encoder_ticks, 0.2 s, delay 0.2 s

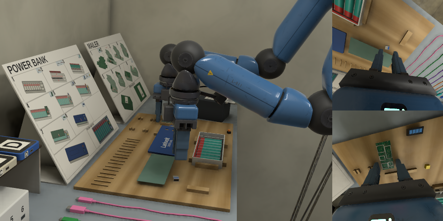R joints 2 20 76 0 -96 -90, 557 -231 22, 0 0 -100, -100 3 0, 46. L joints -1 5 108 0 -113 18, 453 209 83, 0 0 -100, -29 96 0, 27. Torso joints 733. Base. Camera 359 1089 435, 14 -95 -28, -98 -17 7
2068,2274,2914,2045,956,1023,46,2035,2100,3277,2048,767,2252,27,733,0,0,2048

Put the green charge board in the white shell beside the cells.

2063,2275,2909,2045,960,1029,29,2036,2101,3276,2048,767,2251,27,733,0,0,2048
